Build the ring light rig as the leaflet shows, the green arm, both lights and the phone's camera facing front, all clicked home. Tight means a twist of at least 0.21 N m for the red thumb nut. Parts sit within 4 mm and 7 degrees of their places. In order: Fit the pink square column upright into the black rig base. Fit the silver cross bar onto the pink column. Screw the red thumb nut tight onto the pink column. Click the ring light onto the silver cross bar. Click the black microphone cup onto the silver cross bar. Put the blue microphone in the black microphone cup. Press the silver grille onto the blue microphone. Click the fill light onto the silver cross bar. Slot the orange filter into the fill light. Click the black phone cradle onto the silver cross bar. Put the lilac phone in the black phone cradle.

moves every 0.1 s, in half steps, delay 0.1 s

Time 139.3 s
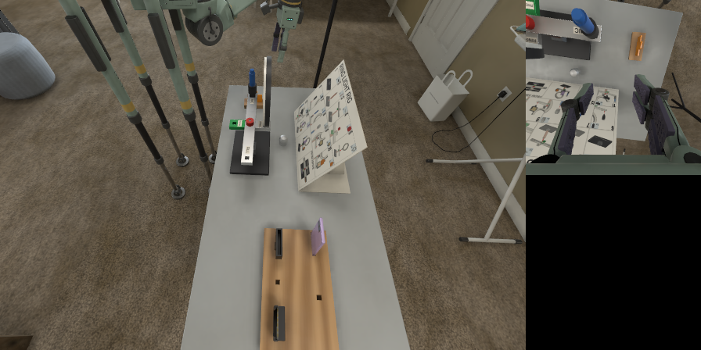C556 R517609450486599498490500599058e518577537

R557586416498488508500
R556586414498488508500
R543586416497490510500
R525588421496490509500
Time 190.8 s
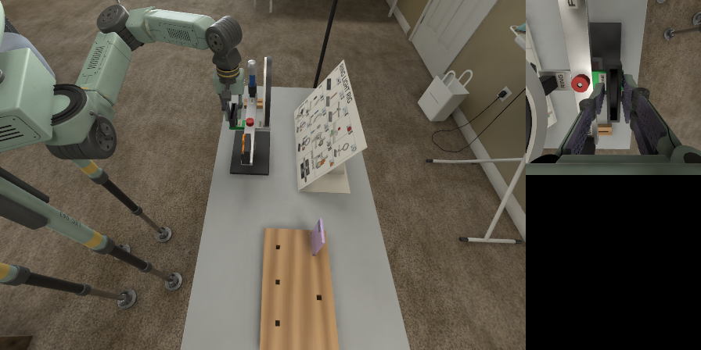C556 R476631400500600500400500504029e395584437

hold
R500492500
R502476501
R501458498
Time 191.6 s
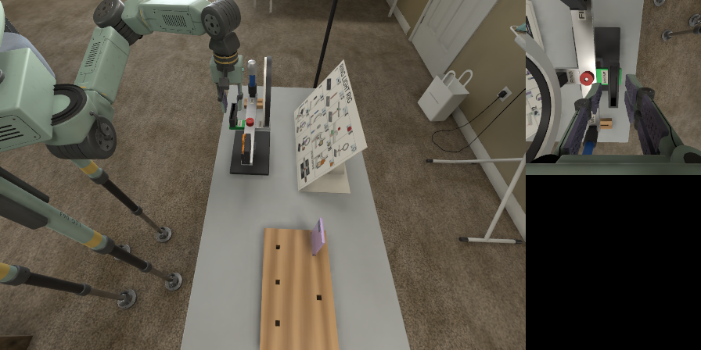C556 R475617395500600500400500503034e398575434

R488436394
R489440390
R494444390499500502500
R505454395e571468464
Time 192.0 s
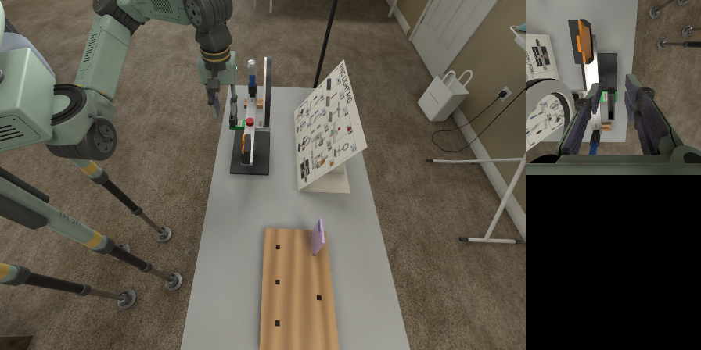C556 R473603371500600501400500504034e408562426

R515468401e585486464
R532486407e597502461
R548502412e594502453
R565518418e601518449
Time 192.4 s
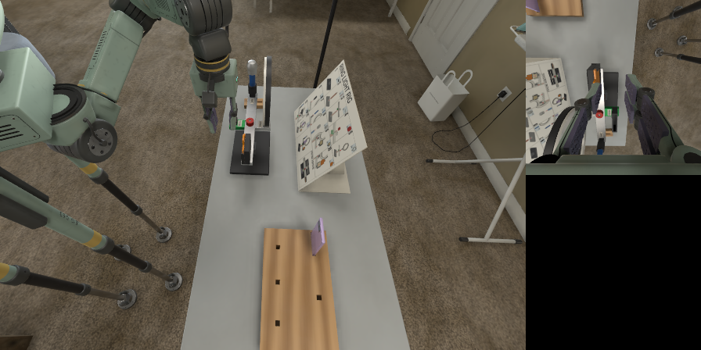C556 R478597350499600501400499504034e428560417

R575532428e599532448
R590546430e591528442
R598552432
R598554437
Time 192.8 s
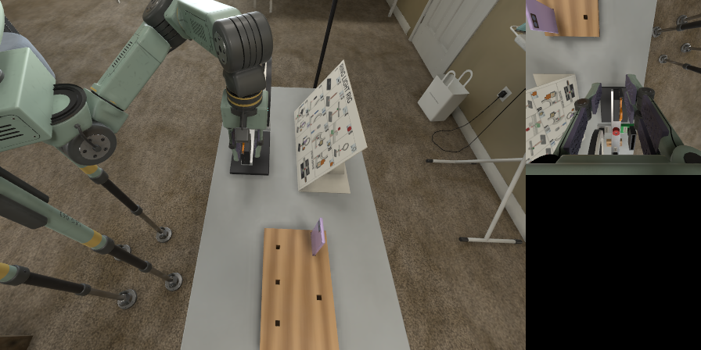C556 R496604334498600500400498503034e449566403

R601556436
R601556436
R601558436
R600556438
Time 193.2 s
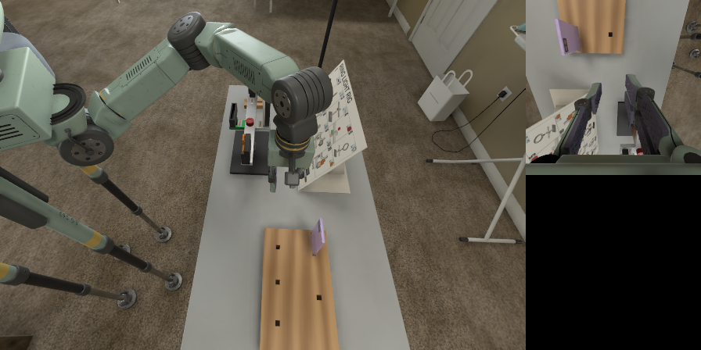C556 R515615321498600500400498503034e461570390

R596556440
R585558448
R563560462e523530440
R539556479e510522470
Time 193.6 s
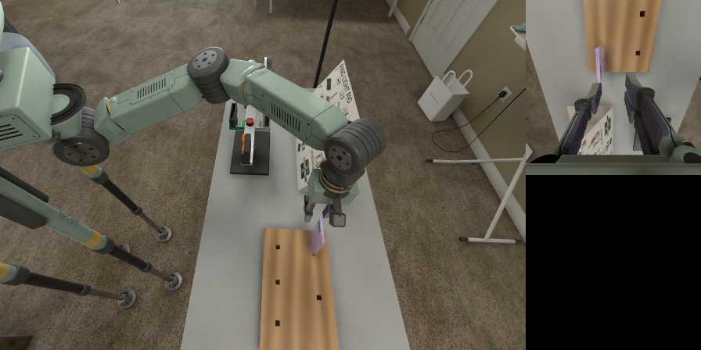C556 R535627308498600500400498503034e472579370

R519548494
R508534502
R503514504499500497500
R501502503
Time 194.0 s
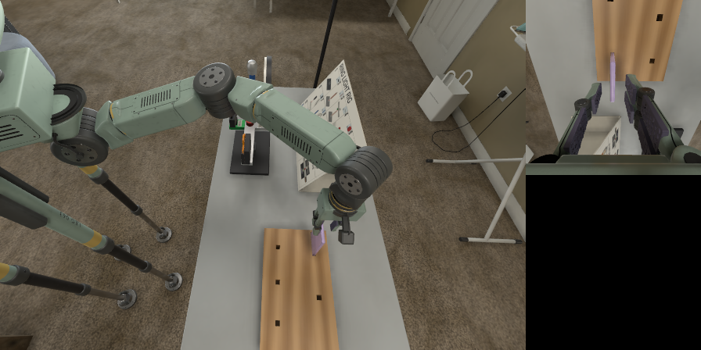C556 R540638305499600500400499503034e474583366

hold
hold
R500512500
R500524500500502500500
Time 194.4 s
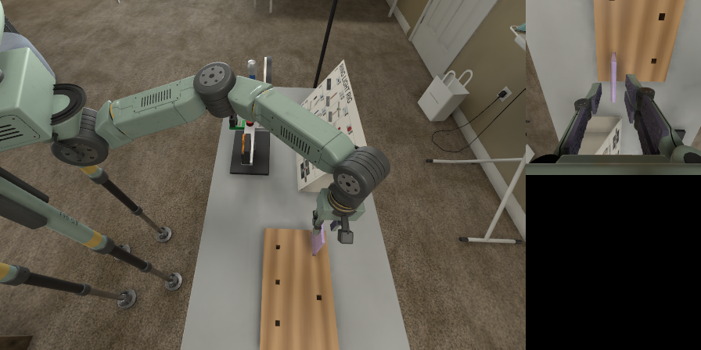C556 R540638305500600500400500503034e474583366

R500536500
R500544500
R500538500
R500528500501502498500
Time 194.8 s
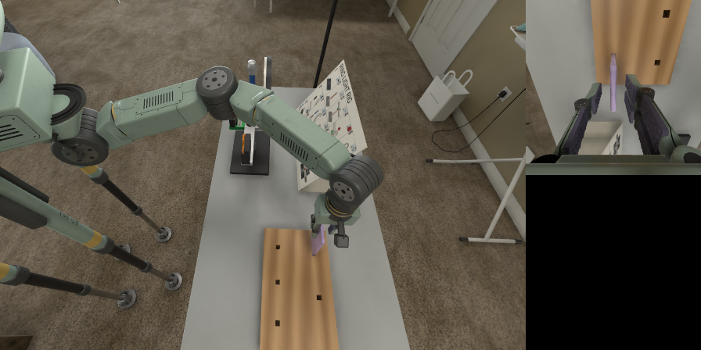C556 R540645305500600500400500504034e475587367

R500514500
R500504500500500500500
hold
R500500500500500500466
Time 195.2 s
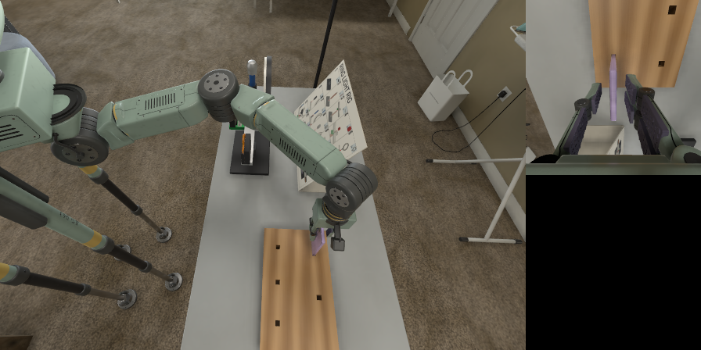C556 R540649305500600501400500505034e475588367

hold
hold
hold
hold
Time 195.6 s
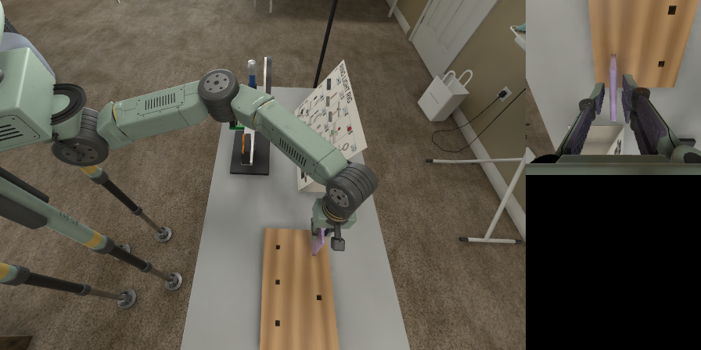C556 R540649305500600501400500505021e475588367

hold
hold
hold
hold
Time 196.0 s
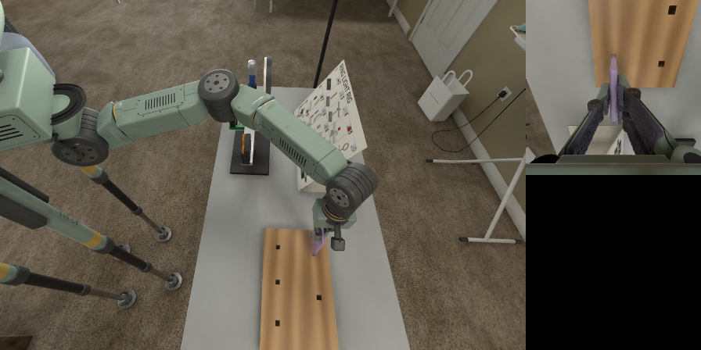C556 R540649305500600501400500505008e475588367

hold
hold
hold
R500482500
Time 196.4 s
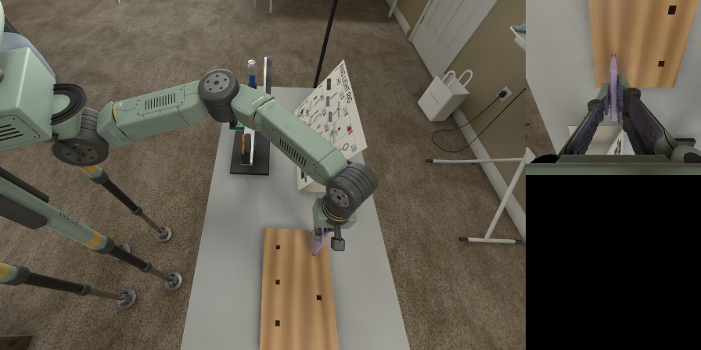C556 R540649305500600501400500505008e475588367

R499464502
R495446502
R487436503
R461436516
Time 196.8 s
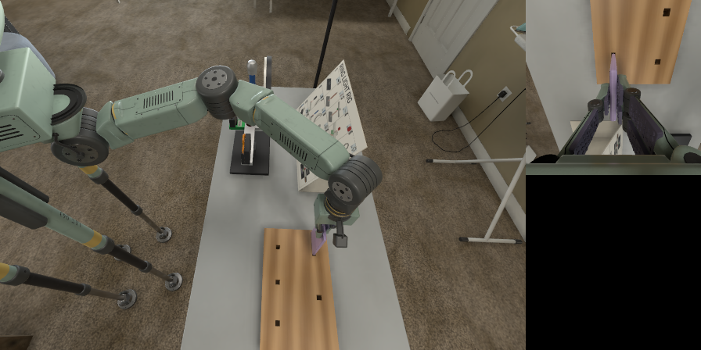C556 R540640305500600500400500505008e474583368

R430442530
R404446542
R391448545
R386450547
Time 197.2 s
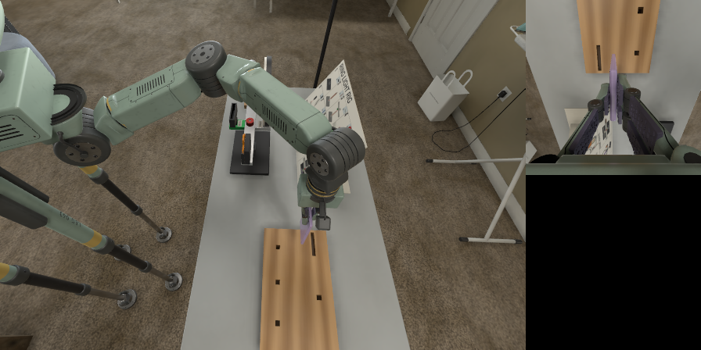C556 R523628312501600500400501505008e465574385

R389452546
R386450547e450494576
R389448546e452504570
R388448547
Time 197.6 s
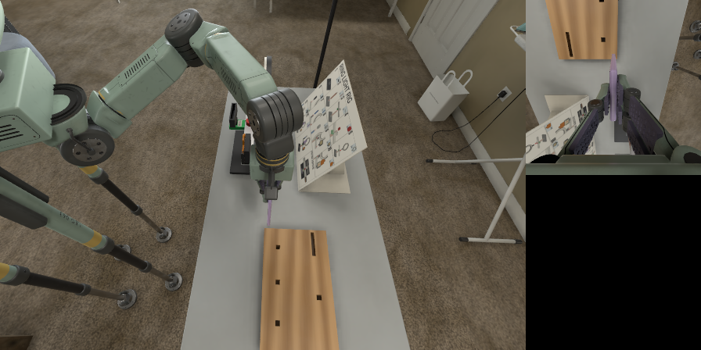C556 R501618320502600500400502505008e456570398

R386448547501498503500
R389450546
R388450547
R391450549
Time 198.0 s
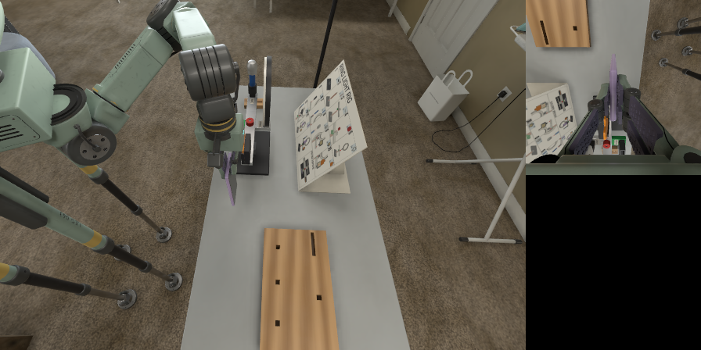C556 R474606332502600500400502504008e437566414

R399452551
R416456557e421494544
R435460564e423504543
R463466571e441522538
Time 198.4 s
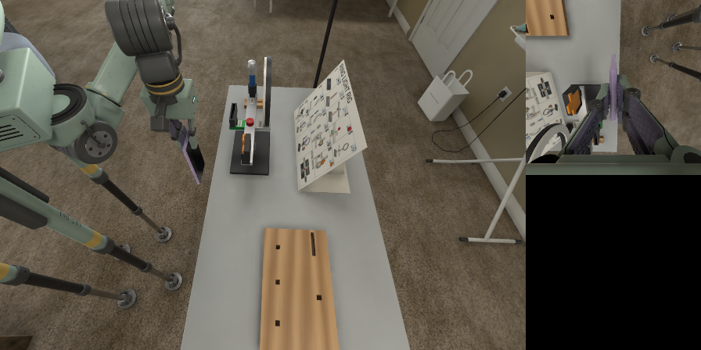C556 R453596343501600501400501504008e421566424

R489470581e437518534
R517476588e418498527
R538480599499498502500e413486518
R555484605e437492509
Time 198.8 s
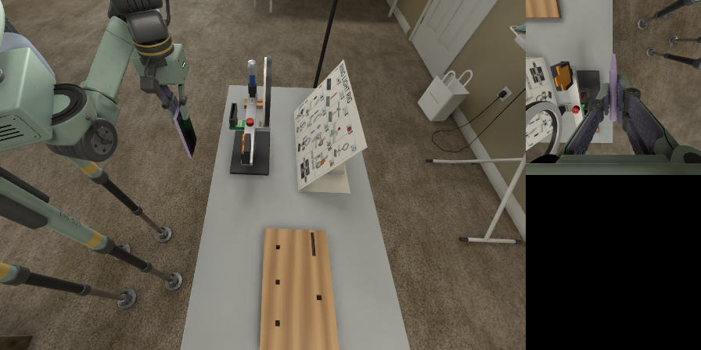C556 R452590359500600500400500504008e409568429

R568486611e458494504
R572488613e476492499
R569490609e484486497
R560498596e498496499
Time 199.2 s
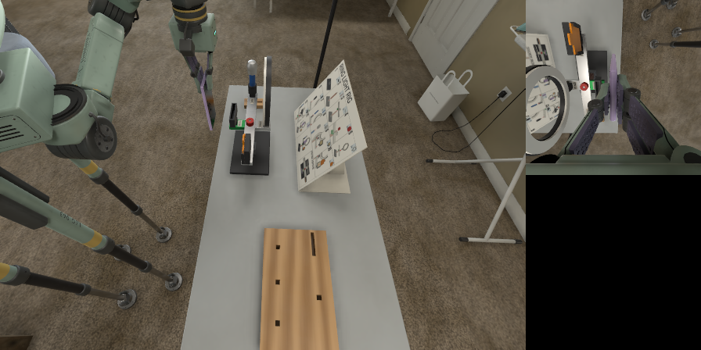C556 R465587383499600499400499503008e399566430

R550508580
R533522547
R514530518
R505520504
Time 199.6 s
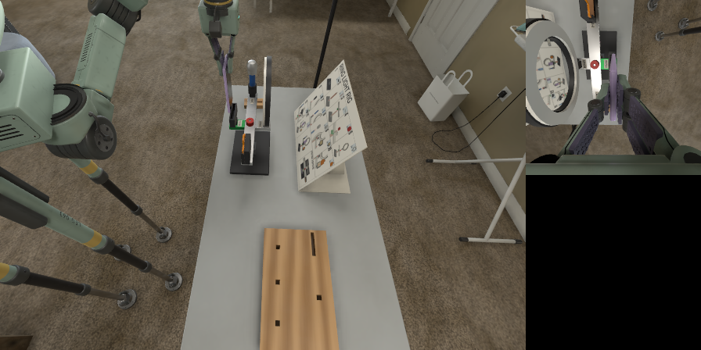C556 R475589400499600499400499503008e400567430

R502506501
hold
hold
R500506500
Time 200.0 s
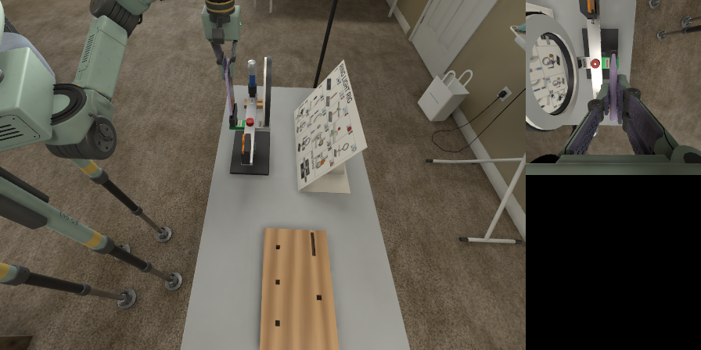C556 R476592400500600500400500503008e400569431

R502512501
R502516501
R500516500
R499514502
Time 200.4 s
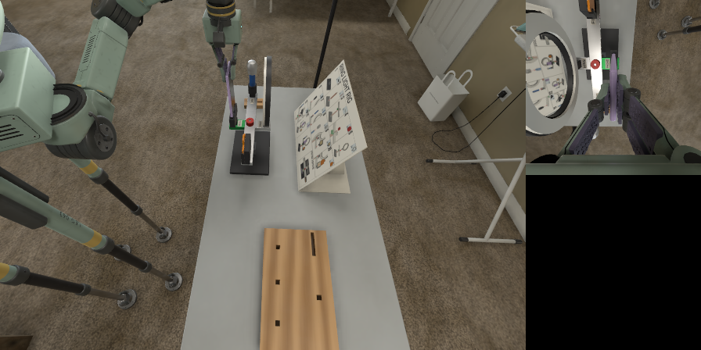C556 R476594400500600500400500503008e400570432

R499512502
R500508500
hold
hold
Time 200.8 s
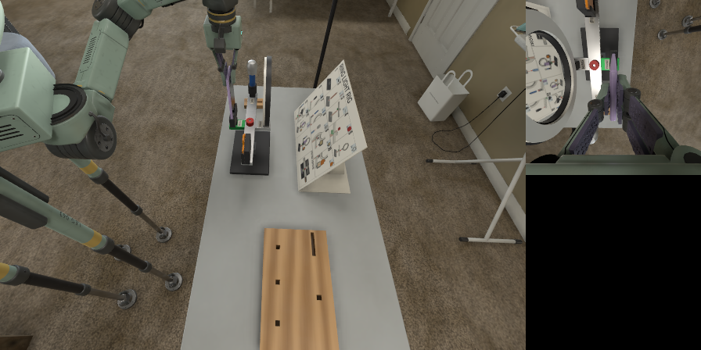C556 R476597400500600500400500503008e399572432

hold
R500508500e492494498
R500520500e486490497
R500524500e485492499
R500522500e487494498
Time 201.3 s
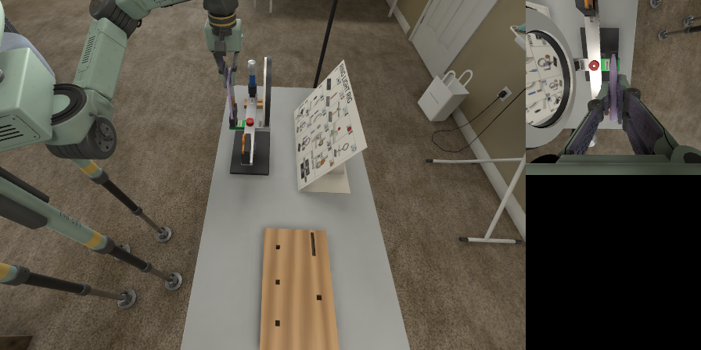C556 R476600400500600500400500503008e398571432

R500512500e492496498
hold
R500502500
hold
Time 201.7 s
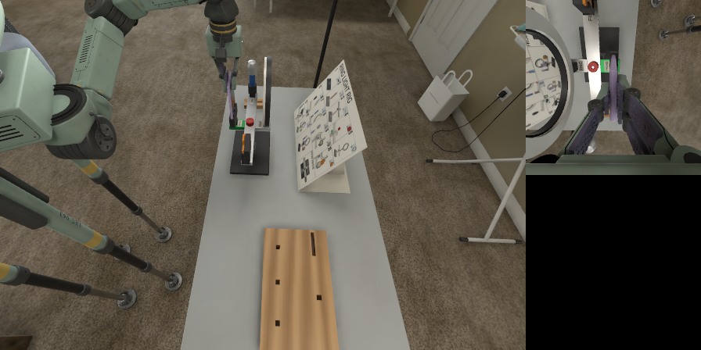C556 R476603400500600500400500503008e396570432

R500502500500500500516
hold
hold
hold
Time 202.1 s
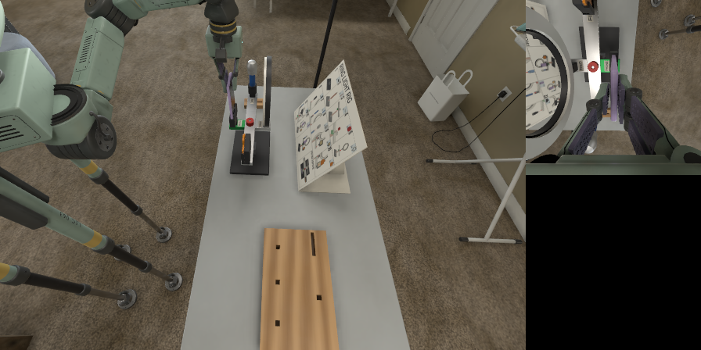C556 R476603400500600500400500503018e396570432

hold
hold
R500498500
R500488500
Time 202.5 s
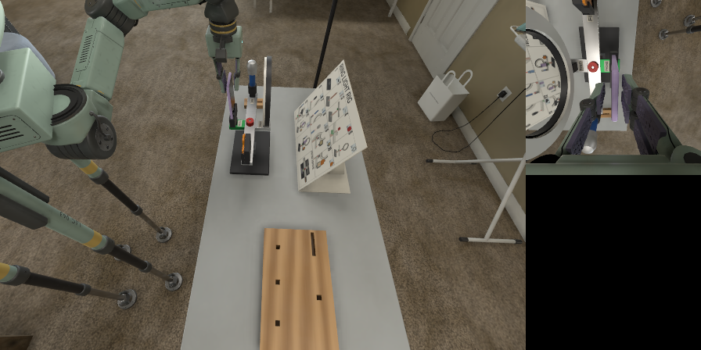C556 R476603400500600500400500503024e396570432

R500474500
R498460499
R493448496500500500536
R476446486499500497500
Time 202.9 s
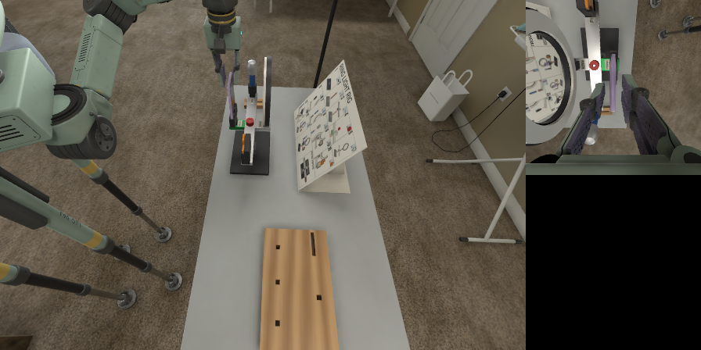C556 R475594400500600500400500503024e397566430

R455452474498500495500
R436460475498500495500
R426472488499500497500
R427496518501500503500
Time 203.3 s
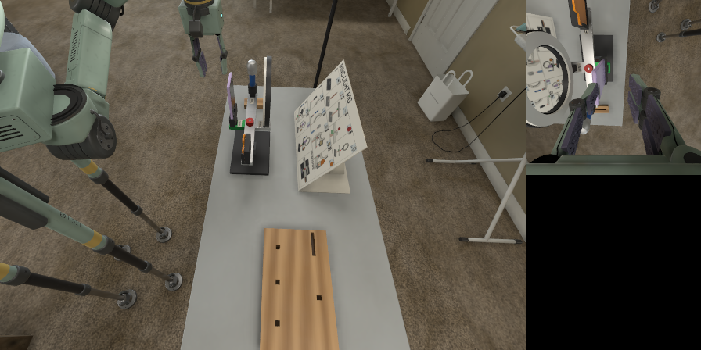C556 R462585395504600499400504503053e386564430

R435514542501500507500
R461514534501500507500
R488506512
hold
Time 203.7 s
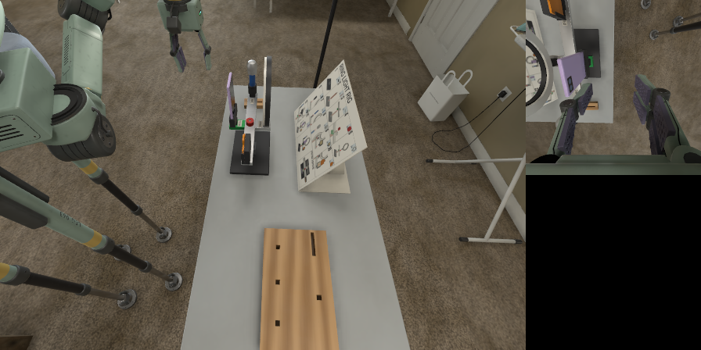C556 R453587401501600500400501504060e379568431

hold
hold
hold
R500500500
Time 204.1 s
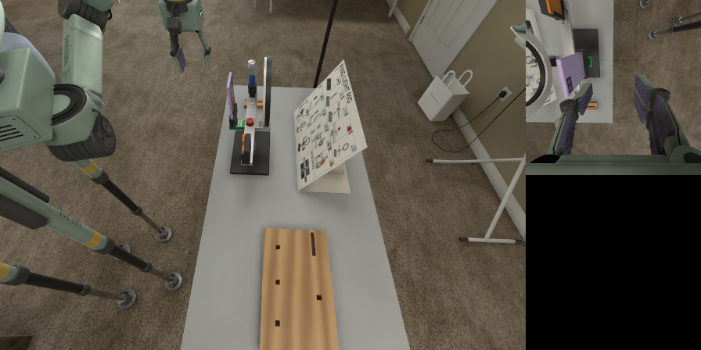C556 R453587401500600500400500504060e379568431

hold
hold
hold
hold
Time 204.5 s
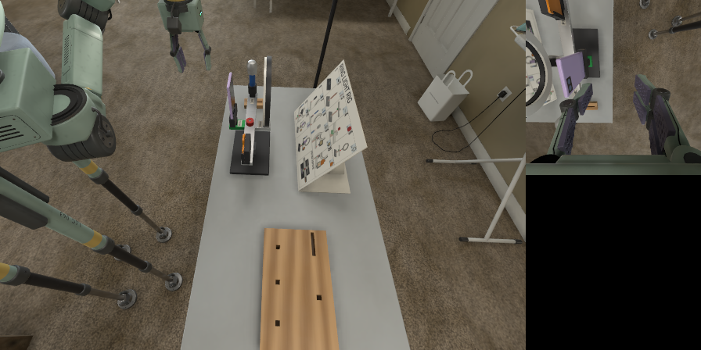C556 R453587401500600500400500504060e379568431

done
